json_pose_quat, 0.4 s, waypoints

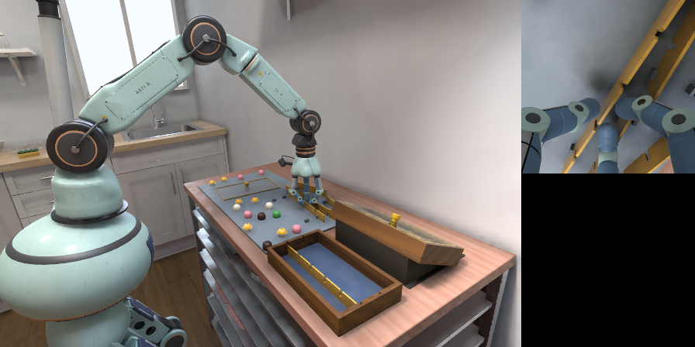R 540 -109 37, -1 0 -100, 99 -14 -1, 16, tips 0 -17 146, 14 8 146, -14 8 146. Base. Camera 28 -789 425, 44 84 -32, 87 -48 -8
{"arm": {"position": [0.540, -0.109, 0.037], "rotation": [0.003, -0.756, -0.655, 0.003], "gripper": 0.016, "thumb": [0.000, -0.017, 0.146], "index": [0.014, 0.008, 0.146], "middle": [-0.014, 0.008, 0.146]}, "base": [0.000, 0.000, 0.000]}

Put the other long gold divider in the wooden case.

{"arm": {"gripper": 0.008, "thumb": [0.000, -0.013, 0.146], "index": [0.010, 0.006, 0.146], "middle": [-0.010, 0.006, 0.146]}}
